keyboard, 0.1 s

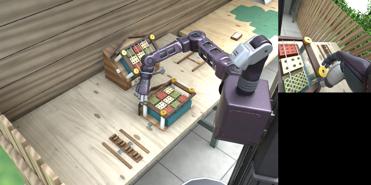R 28 956 987, 0 100 0, -26 0 -96, 36, tips 13 15 105, 20 64 106, 5 64 105, -8 34 55, -18 33 50. Base. Camera 1076, 0 67 74, 100 0 0

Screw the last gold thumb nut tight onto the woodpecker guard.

> x1
